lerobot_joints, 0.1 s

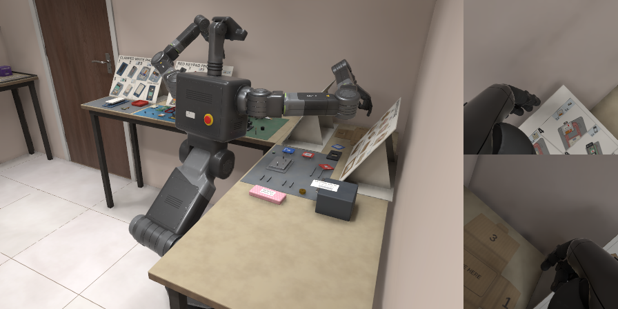R joints 97 60 -75 89 51 -112 91, 527 -471 153, -3 -1 -100, 26 -97 0, 47, tips 15 5 124, 15 89 125, 6 43 74, -10 40 66, -21 39 59. L joints 114 63 -64 92 81 -98 26, 507 377 322, 0 0 -100, -100 0 0, 96, tips 15 12 123, 21 -106 124, 4 -106 125, -13 -107 122, -28 -104 102. Torso joints 211. Base. Camera -1017 -893 633, 72 55 -43, 61 -80 0
{"right_j1.pos": 97.5, "right_j2.pos": 60.1, "right_j3.pos": -75.4, "right_j4.pos": 89.4, "right_j5.pos": 51.4, "right_j6.pos": -111.9, "right_j7.pos": 91.2, "right_grip.pos": 49, "right_thumb_x.pos": 15.4, "right_thumb_y.pos": 4.7, "right_thumb_z.pos": 123.6, "right_index_x.pos": 15.2, "right_index_y.pos": 89.4, "right_index_z.pos": 124.6, "right_middle_x.pos": 5.9, "right_middle_y.pos": 43.5, "right_middle_z.pos": 74.0, "right_ring_x.pos": -10.0, "right_ring_y.pos": 40.4, "right_ring_z.pos": 66.3, "right_little_x.pos": -21.1, "right_little_y.pos": 39.4, "right_little_z.pos": 59.5, "left_j1.pos": 113.6, "left_j2.pos": 62.8, "left_j3.pos": -64.0, "left_j4.pos": 91.6, "left_j5.pos": 80.9, "left_j6.pos": -97.8, "left_j7.pos": 26.1, "left_grip.pos": 100, "left_thumb_x.pos": 15.0, "left_thumb_y.pos": 12.0, "left_thumb_z.pos": 123.1, "left_index_x.pos": 21.1, "left_index_y.pos": -105.6, "left_index_z.pos": 124.2, "left_middle_x.pos": 4.0, "left_middle_y.pos": -106.2, "left_middle_z.pos": 125.3, "left_ring_x.pos": -12.5, "left_ring_y.pos": -106.9, "left_ring_z.pos": 121.5, "left_little_x.pos": -28.1, "left_little_y.pos": -104.4, "left_little_z.pos": 102.2, "t1.pos": 210.9, "forward.pos": 0.0, "left.pos": 0.0, "turn_left.pos": 0.0}

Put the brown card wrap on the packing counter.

{"right_j1.pos": 92.4, "right_j2.pos": 61.1, "right_j3.pos": -76.2, "right_j4.pos": 87.8, "right_j5.pos": 50.5, "right_j6.pos": -108.0, "right_j7.pos": 92.4, "right_grip.pos": 48, "right_thumb_x.pos": 14.4, "right_thumb_y.pos": 4.6, "right_thumb_z.pos": 122.7, "right_index_x.pos": 15.3, "right_index_y.pos": 88.8, "right_index_z.pos": 123.7, "right_middle_x.pos": 5.9, "right_middle_y.pos": 43.5, "right_middle_z.pos": 75.0, "right_ring_x.pos": -10.0, "right_ring_y.pos": 40.4, "right_ring_z.pos": 65.3, "right_little_x.pos": -21.1, "right_little_y.pos": 38.4, "right_little_z.pos": 59.5, "left_j1.pos": 113.6, "left_j2.pos": 62.8, "left_j3.pos": -64.0, "left_j4.pos": 91.6, "left_j5.pos": 80.9, "left_j6.pos": -97.8, "left_j7.pos": 26.1, "left_grip.pos": 100, "left_thumb_x.pos": 15.0, "left_thumb_y.pos": 12.0, "left_thumb_z.pos": 123.1, "left_index_x.pos": 21.1, "left_index_y.pos": -105.6, "left_index_z.pos": 124.2, "left_middle_x.pos": 4.0, "left_middle_y.pos": -106.2, "left_middle_z.pos": 125.3, "left_ring_x.pos": -12.5, "left_ring_y.pos": -106.9, "left_ring_z.pos": 121.5, "left_little_x.pos": -28.1, "left_little_y.pos": -104.4, "left_little_z.pos": 102.2, "t1.pos": 210.9, "forward.pos": 0.0, "left.pos": 0.0, "turn_left.pos": 0.0}
